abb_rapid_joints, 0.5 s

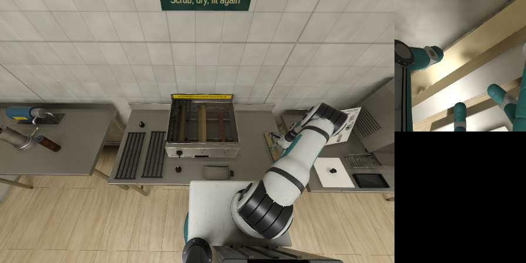R joints 43 73 75 0 32 43, 499 -403 68, 0 0 -100, 7 -100 0, 75, tips 0 -45 146, 111 -36 131, 27 37 147, -27 37 147, -113 -36 129. Torso joints 871. Base. Camera 12 185 1044, 54 1 -84, 1 -100 0
MoveAbsJ [42.5,73.2,74.9,0.1,32.0,43.5], vmax, fine, tool0;
g_MoveTo 75.3;
Set_thumb [0.0,-45.2,146.4];
Set_index [111.0,-36.2,130.9];
Set_middle [27.0,36.7,146.7];
Set_ring [-27.3,37.3,146.5];
Set_little [-113.3,-36.3,128.8];
Set_torso [870.9];
Set_base [0.0,0.0,0.0];

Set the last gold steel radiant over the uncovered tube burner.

MoveAbsJ [42.6,79.5,69.6,0.1,31.1,42.9], vmax, fine, tool0;
g_MoveTo 75.2;
Set_thumb [0.0,-45.5,147.1];
Set_index [113.9,-37.5,128.4];
Set_middle [27.4,37.1,146.9];
Set_ring [-27.4,37.3,146.8];
Set_little [-113.2,-36.6,128.4];
Set_base [-0.1,-0.1,0.0];
